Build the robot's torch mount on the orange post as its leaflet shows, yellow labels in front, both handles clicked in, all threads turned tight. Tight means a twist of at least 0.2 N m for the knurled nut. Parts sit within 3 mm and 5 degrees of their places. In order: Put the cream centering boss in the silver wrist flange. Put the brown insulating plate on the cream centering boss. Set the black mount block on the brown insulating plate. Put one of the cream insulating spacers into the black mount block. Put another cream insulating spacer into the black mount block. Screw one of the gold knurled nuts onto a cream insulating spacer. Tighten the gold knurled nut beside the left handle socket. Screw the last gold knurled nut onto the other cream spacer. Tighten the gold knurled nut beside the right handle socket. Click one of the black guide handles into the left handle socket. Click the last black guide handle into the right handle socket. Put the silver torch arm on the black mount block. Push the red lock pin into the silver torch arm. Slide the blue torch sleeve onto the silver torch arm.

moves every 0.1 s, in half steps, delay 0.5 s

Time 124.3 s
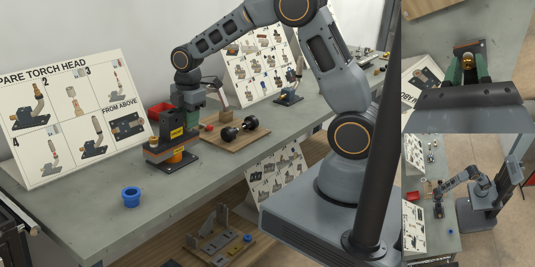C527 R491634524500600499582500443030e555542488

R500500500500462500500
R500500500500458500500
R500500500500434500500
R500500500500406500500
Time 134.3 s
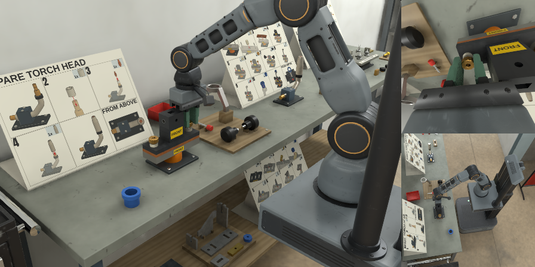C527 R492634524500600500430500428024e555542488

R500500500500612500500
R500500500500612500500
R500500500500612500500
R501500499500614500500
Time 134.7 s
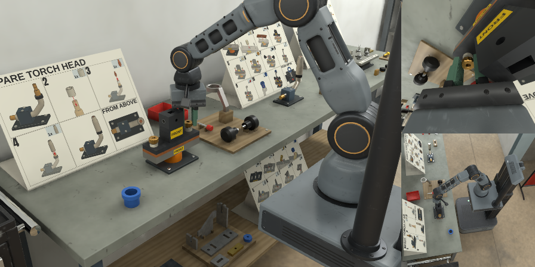C527 R492634524501600500400501494024e555542488

R501500499500614500500
R501500499500612500500
R501500499500612500500
R501500499500612500500
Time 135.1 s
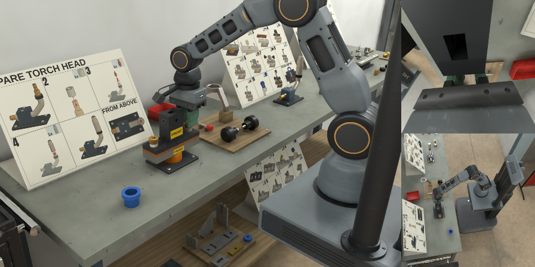C527 R491634524501600500428501569024e555542488

R501500499500612500500
R500500497500612500500
R500500497500614500500
R500500497500614500500
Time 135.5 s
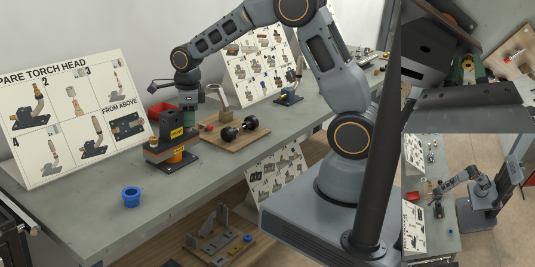C527 R491634524500600499503501600024e555543488

R500500497500612500500
R500500497500612500500
R500500497500612500500
R500500497500612500500
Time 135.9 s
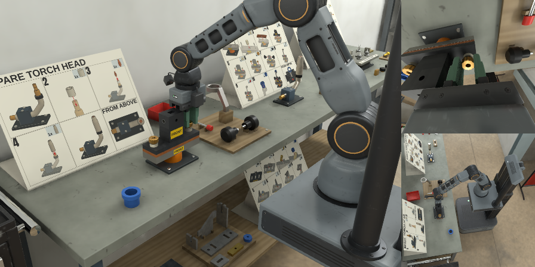C527 R491634524500600499575500566024e555543488

R500500497500612500500
R500500497500614500500
R500500497500614500500
R499500499500612500500
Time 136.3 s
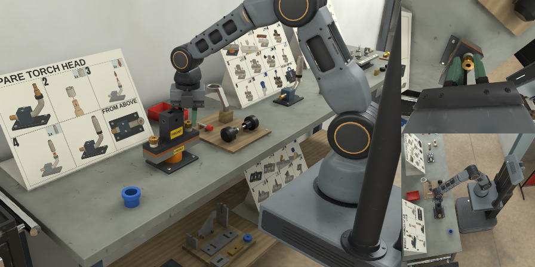C527 R492634524500600500598500479024e555543488

R499500499500612500500
R499500499500606500510
R499500499500566500507
R499500499500518500500
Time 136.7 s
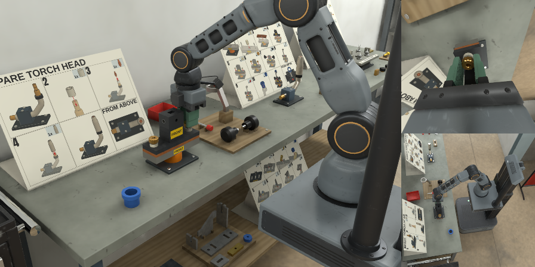C527 R492634524500600500550499414024e555542488

R499500499500458500500
R499500499500412500500
R500500500500390500500
R500500500500388500500
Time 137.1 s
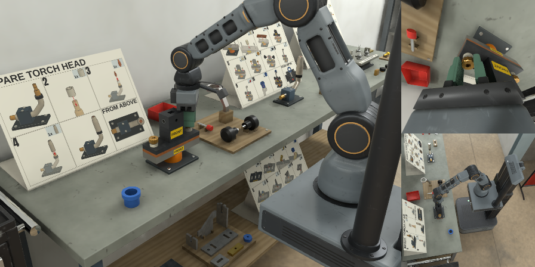C527 R492634524501600500482500402024e555543488

R500500500500388500500
R500498500500388500500
R500498500500386500500
R501500501500386500500
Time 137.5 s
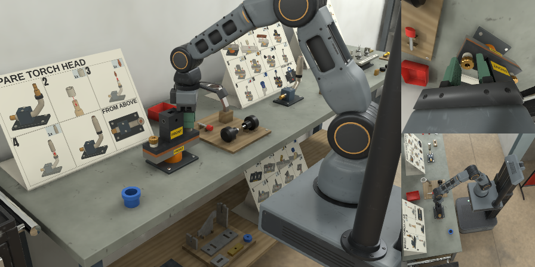C527 R491634524501600500504500400034e555543488

R501500501500388500500
R500500500500388500500
R500500500500388500500
R500500500500388500500
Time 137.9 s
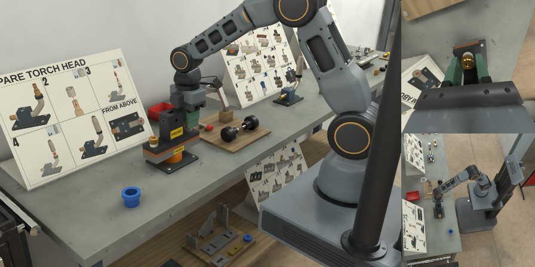C527 R491634524500600500576500435031e555542487

R500500500500388500500
R500500500501388499500
R500500500501388499500
R500500500500386500500
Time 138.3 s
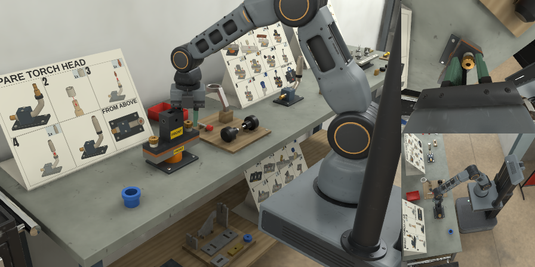C527 R491634524500600500597500522031e555542487

R500500500500386500500
R500498500500388500500
R500498500500388500500
R500500500500388500500
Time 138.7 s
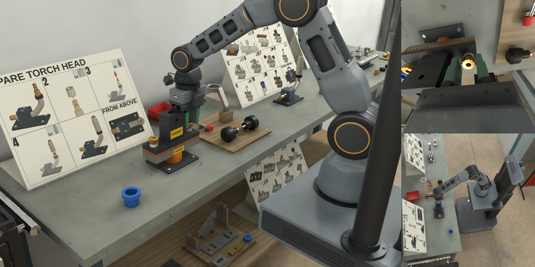C527 R491634524500600500559500581031e555542487

R500500500501388499500
R500500500501388499500
R500500500500388500500
R500500500500388500500
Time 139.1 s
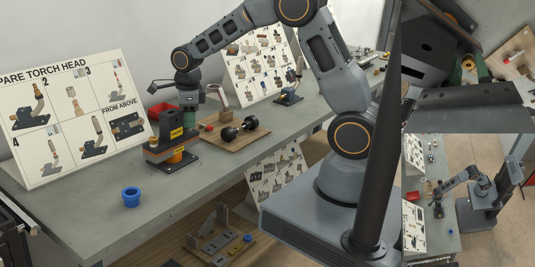C527 R491634524500600500480500598031e555542487

R500500500500386500500
R500498500500386500500
R501498501500388500500
R501500501500396500486
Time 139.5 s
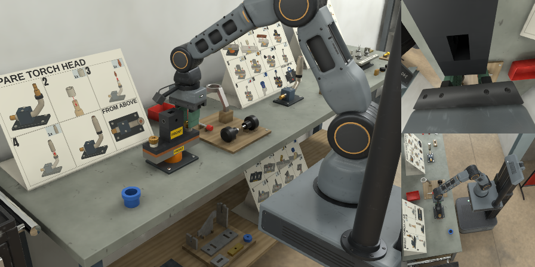C527 R491634524501600500409501542031e555542488

R500500500500434500500
R500500500500474500500
hold
hold
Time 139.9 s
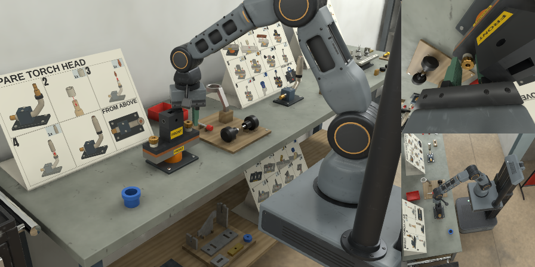C527 R491634524500600500404500471031e555542487

hold
hold
hold
R499500499500546500500
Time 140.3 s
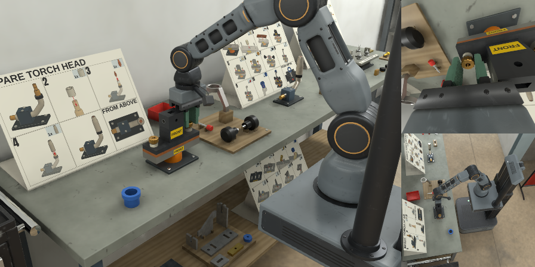C527 R492634524500600500430500428026e555542488

R499500499500592500500
R499500499500612500500
R500500500500614500500
R500500500500614500500
R500500500500612500500
R500500500500612500500
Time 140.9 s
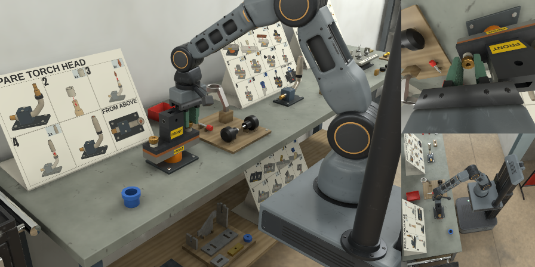C527 R492634524500600500422500438025e555542488

R500500500500612500500
R500500500500612500500
R501500499500612500500
R501500499501614501500
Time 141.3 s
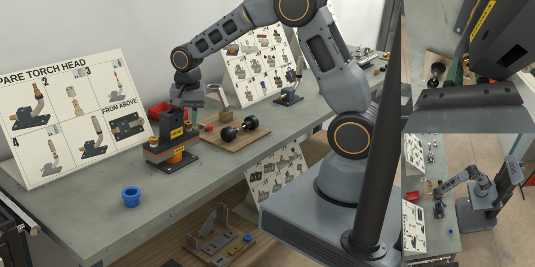C527 R491634524500600500403501525025e555542488

R501500499500614500500
R501500499500612500500
R501500499500612500500
R500500497499612501500
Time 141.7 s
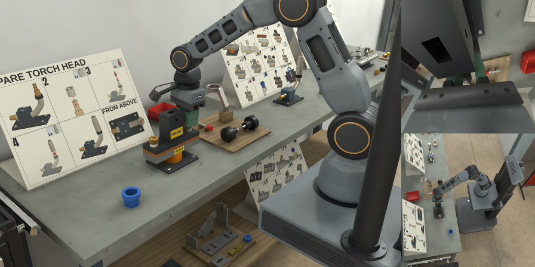C527 R491634524501600499444501583025e555543488

R500500497499612501500
R500500497499614501500
R500500497499614501500
R500500497499612501500
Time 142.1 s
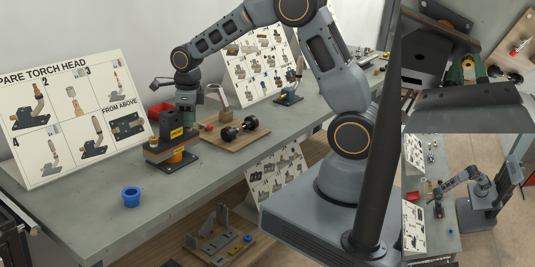C527 R491634524500600500523500597025e555542488

R500500497499612501500
R500500497499612501500
R500500497499612501500
R500500497499614501500
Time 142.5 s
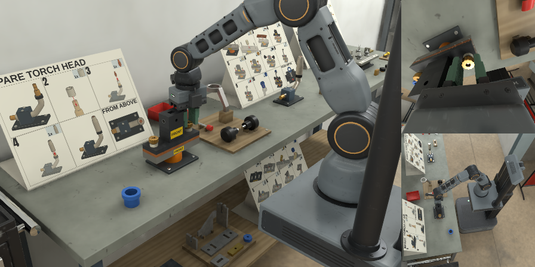C527 R491634524500600500592500539025e555542487

R500500497499614501500
R500500497499612501500
R499500499500612500500
R499500499500612500500
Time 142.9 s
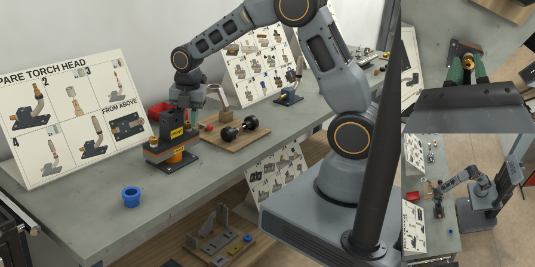C527 R492634524500600500595500469025e555542487

R499500499500606500510
R499500499499568501505
R499500499499518501500
R499500499500458500500
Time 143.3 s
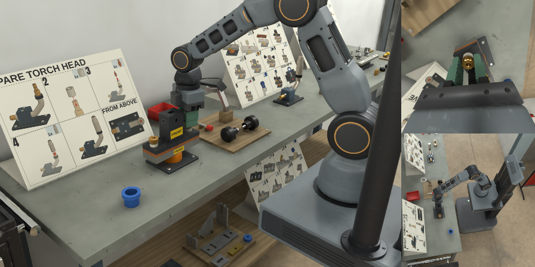C527 R492634524500600500532500405025e555542488

R500500500500412500500
R500500500500390500500
R500500500500388500500
R500500500500388500500
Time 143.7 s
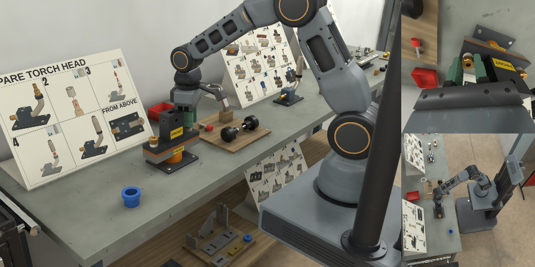C527 R492634524500600500473500404026e555542488

R500500500500388500500
R500500500500386500500
R500500500500386500500
R500498500500388500500
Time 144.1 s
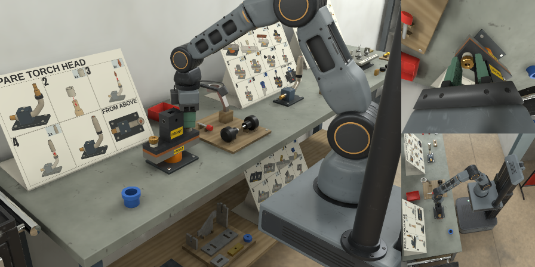C527 R491634524500600499524499403030e555543488

R501498501500388500500
R501500501500388500500
R500500500500388500500
R500500500500388500500
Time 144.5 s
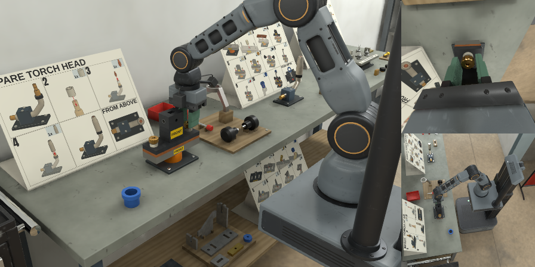C527 R491634524500600499588499452030e555543488

R500500500500388500500
R500500500500388500500
R500500500500386500500
R500500500500386500500
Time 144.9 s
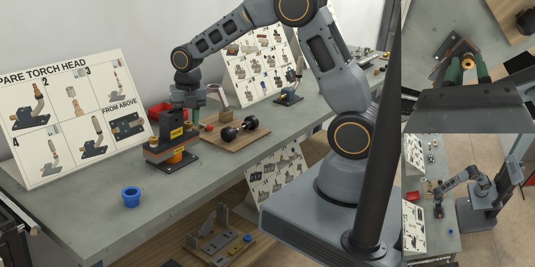C527 R492634524500600499595500532030e555542488

R500500500500388500500
R500498500500388500500
R500498500501388501500
R500500500501388501500
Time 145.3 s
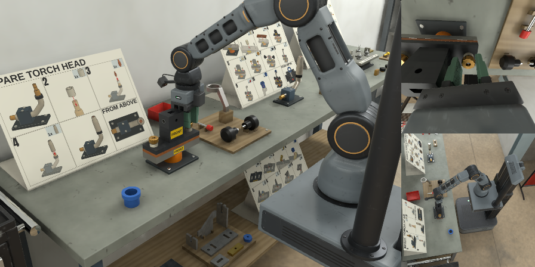C527 R491634524500600499531501595030e555542488

R500500500501388499500
R500500500501388499500
R500500500500386500500
R500500500500386500500
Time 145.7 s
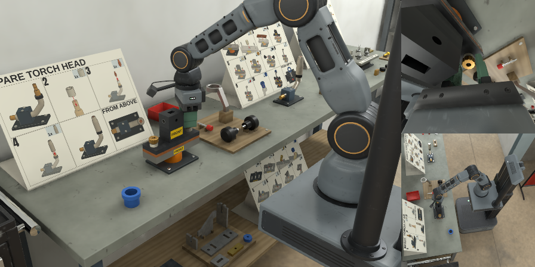C527 R491634524500600499460501592030e555542488

R500500500500388500500
R500500500500388500500
R501498501500396500487
R500498500500434500500
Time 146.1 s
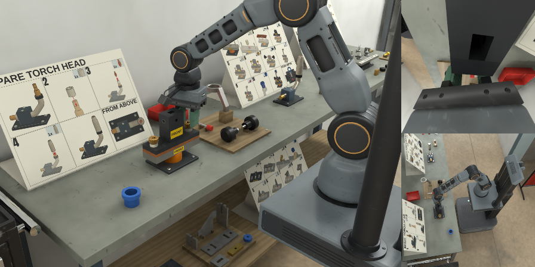C527 R491634524500600500403500523030e555542487

R500500500500474500500
hold
hold
hold
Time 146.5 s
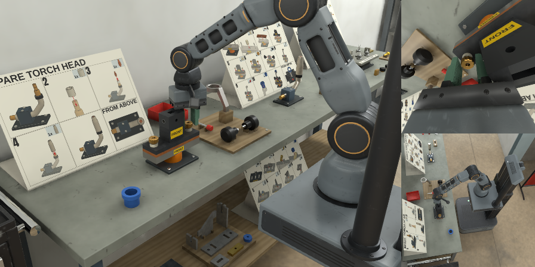C527 R491634524500600500417500444030e555542488

hold
hold
R499500499500546500490
R499500499500592500500
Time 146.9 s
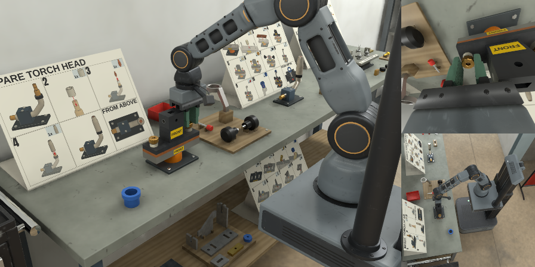C527 R492634524500600500430500428025e555542488

R499500499500610500500
R499500499500610500500
R500500500500612500500
R500500500500612500500
R500502500500612500500
R500502500500610500500
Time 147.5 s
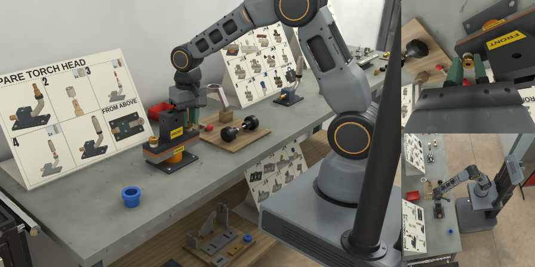C527 R492634524500600500411500454025e555542487

R500502500500610500500
R500502500500612500500
R501502499500612500500
R501502499500610500500
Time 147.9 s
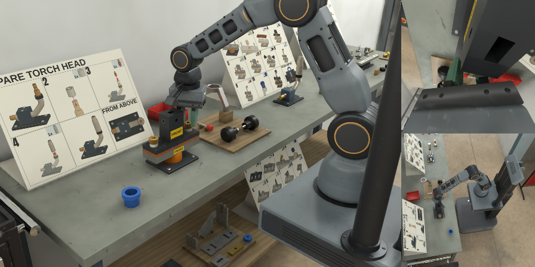C527 R492634524500600500406501533025e555542487

R501502499500610500500
R501502499500606500500
R500502497500588500500
R500500497500566500500
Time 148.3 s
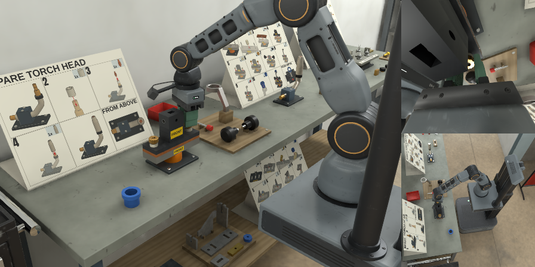C527 R491634524501600500469501595025e555542488

R500500497500556500500
R500500497500554500500
R500500497500552500500
R500500497500552500500
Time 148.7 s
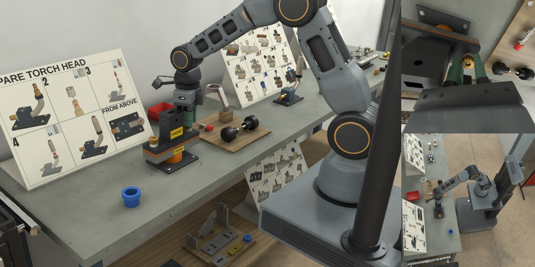C527 R491634524500600500537500593025e555542488

R500500497500554500500
R500500497499554501500
R500500497499552501500
R500500497500552500500
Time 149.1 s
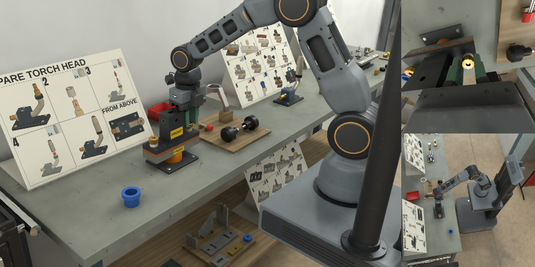C527 R491634524500600500577500563025e555542488

R500500497500552500500
R500500497499554501500
R500500497499554501500
R500500497499552501500
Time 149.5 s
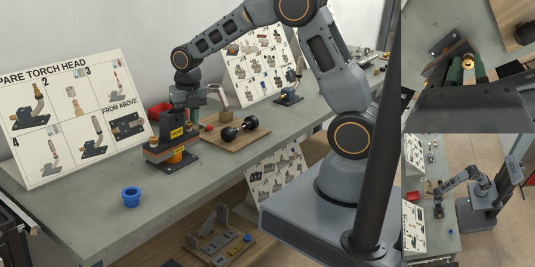C527 R491634524500600500596500529025e555542488

R500500497500552500500
R500500497500554500500
R500500497499554501500
R500500497499552501500
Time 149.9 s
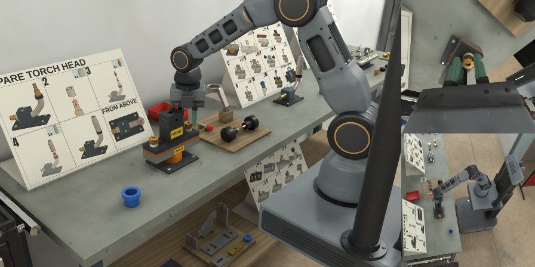C527 R492634524500600500600500490025e555542487

R500500497500540500500
R500500500500486500500
hold
hold
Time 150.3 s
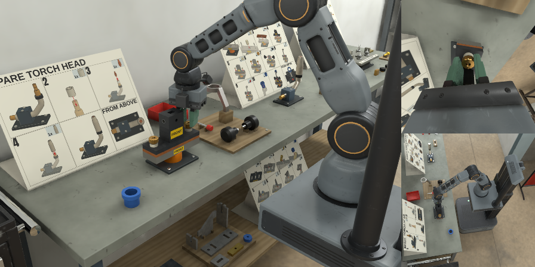C527 R492634524501600500588500453025e555542488

hold
hold
R500500500500510500500
R500500500500518500500
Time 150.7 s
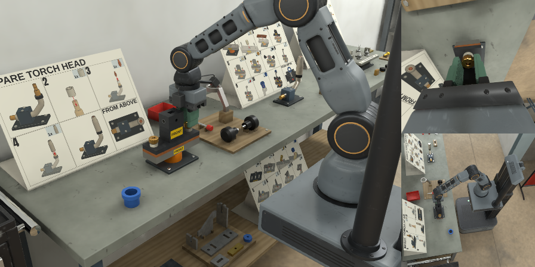C527 R491634524500600500581500442025e555542488

R500500500500516500500
hold
hold
hold
hold
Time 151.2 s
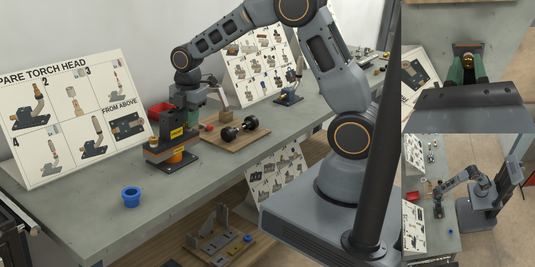C527 R491634524500600500583499444024e555542488

R500500500500502500510
R500500500500502500506
hold
hold
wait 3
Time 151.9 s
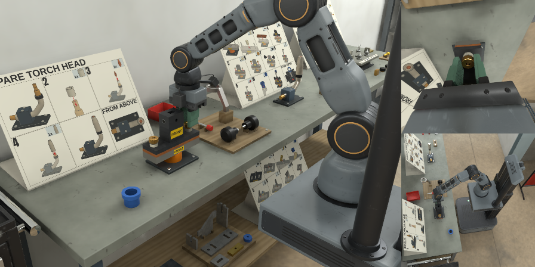C527 R492634524500600500580499440025e555542488

hold
R503480500500500500526
R508462503501500501500
R535466510507502507500
